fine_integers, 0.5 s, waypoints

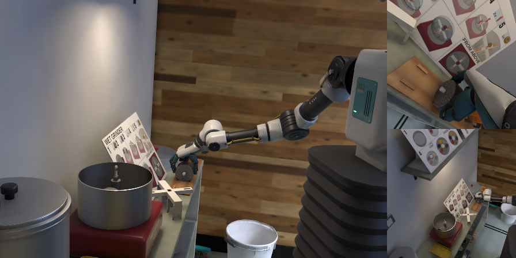R 393 -653 51, -9 -24 -97, 94 -35 0, 70, tips 16 4 125, 24 89 125, 6 89 125, -10 40 62, -21 40 56. Base. Camera 763 957 692, -23 -94 -27, -97 21 8
39342,-65317,5144,24462,16937,-3189,7013,1553,373,12475,2399,8878,12538,645,8894,12495,-990,4033,6210,-2097,3962,5565,0,0,0

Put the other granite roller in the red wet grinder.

41535,-63751,13633,24836,16578,-4361,5548,1643,3797,12069,2275,7037,12424,574,7148,12200,-984,4130,5766,-2099,4017,5241,-3,0,2
